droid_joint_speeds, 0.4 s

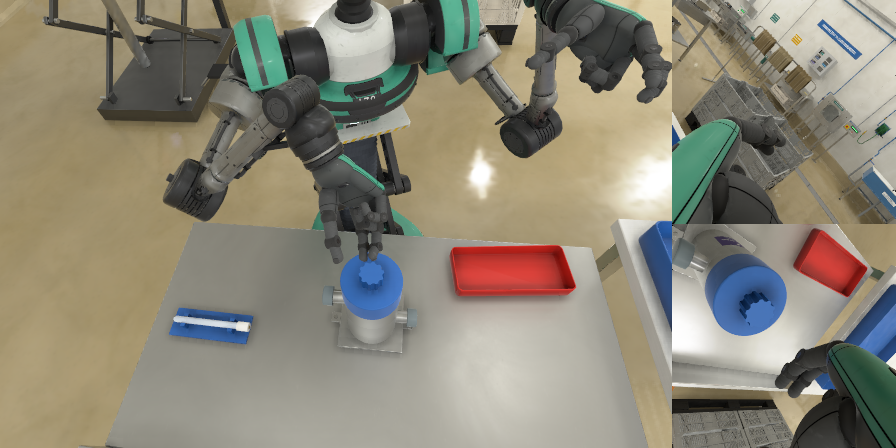R joints 75 38 -34 117 -116 101 92, 528 -148 408, 89 -15 -43, -22 68 -70, 54, tips 15 12 125, 24 82 125, 6 81 125, -10 40 66, -21 39 59. L joints 61 21 -4 134 28 -94 102, 488 153 595, 65 -76 -10, -76 -64 -6, 96, tips 15 12 123, 24 -105 124, 6 -106 125, -10 -40 66, -21 -39 60. Torso joints 246. Base. Camera 775 -201 870, -55 8 -83, 26 96 -8

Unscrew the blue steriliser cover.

[-0.12, -0.08, 0.02, -0.25, 0.22, -0.08, 1.08, 0.43, 0.000, 0.000, 0.000, 0.000, 0.000, 0.000, 0.000, 0.000, 0.000, 0.000, 0.000, 0.000, 0.000, 0.000, 0.000, -0.02, 0.00, 0.00, 0.00, 0.00, 0.01, 0.00, 0.00, 0.000, 0.000, 0.000, 0.000, 0.000, 0.000, 0.000, 0.000, 0.000, 0.000, 0.000, 0.000, 0.000, 0.000, 0.000, 0.003, 0.000, 0.000, 0.000]
